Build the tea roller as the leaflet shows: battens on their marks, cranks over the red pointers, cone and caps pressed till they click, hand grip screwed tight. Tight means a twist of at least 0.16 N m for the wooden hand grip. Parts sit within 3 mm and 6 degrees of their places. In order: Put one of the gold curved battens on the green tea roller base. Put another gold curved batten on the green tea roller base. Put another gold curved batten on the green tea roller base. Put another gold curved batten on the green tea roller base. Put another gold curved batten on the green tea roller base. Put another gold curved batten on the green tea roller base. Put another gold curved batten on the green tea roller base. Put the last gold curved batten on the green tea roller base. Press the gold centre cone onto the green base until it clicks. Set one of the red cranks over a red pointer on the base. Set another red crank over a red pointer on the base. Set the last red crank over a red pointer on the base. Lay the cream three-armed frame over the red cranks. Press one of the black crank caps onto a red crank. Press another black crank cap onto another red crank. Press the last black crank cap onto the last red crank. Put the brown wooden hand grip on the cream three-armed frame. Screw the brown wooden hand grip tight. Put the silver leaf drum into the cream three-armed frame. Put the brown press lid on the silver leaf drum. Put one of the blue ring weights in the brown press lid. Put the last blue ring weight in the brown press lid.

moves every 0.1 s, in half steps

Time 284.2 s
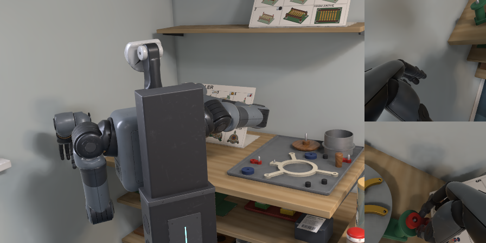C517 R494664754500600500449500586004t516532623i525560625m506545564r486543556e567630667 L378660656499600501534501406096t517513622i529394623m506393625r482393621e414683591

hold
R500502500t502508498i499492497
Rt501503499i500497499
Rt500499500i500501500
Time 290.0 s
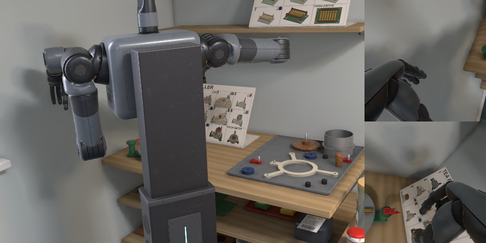C517 R514614735500600501479499598015t517525623i525568625m506544574r487540567e584562648 L378600656500600501534501406096t517513622i529394623m506393625r482393621e414623591

R565552433497536499500
R565554433498538501500
R565556433500538500500
R566558435499538498500
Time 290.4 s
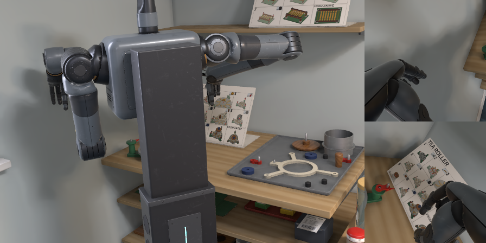C517 R529625720500600501508499600015t517525623i525568625m506544574r487540567e591556635 L378600656500600501534501406096t517513622i529394623m506393625r482393621e414623591

R566558437497538499500
R564560436497538499500
R565560438499536498500
R563560439500536500500e504530437
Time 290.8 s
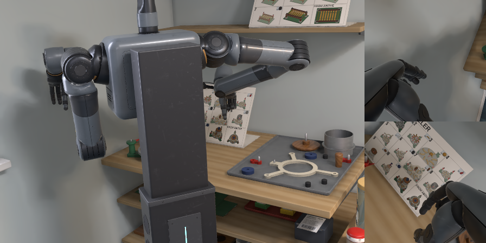C517 R543639706500600501535499594015t517525623i525568625m506544574r487540567e594563620 L378600656500600501534501406096t517513622i529394623m506393625r482393621e414623591

R563560439500538500500e502526438
R563562439499536498500e498526443
R563564439499536498500e495528442
R561566439500536500500e491528444
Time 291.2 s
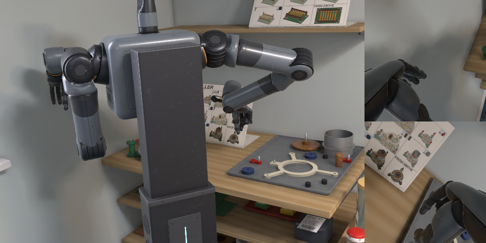C517 R557652693500600501560499580015t517525623i525568625m506544574r487540567e593569606 L378600656500600501534501406096t517513622i529394623m506393625r482393621e414623591

R560566442500534500500e488528450
R557568444499532498500e488526455
R549564450499528498500
R541558461500522500500
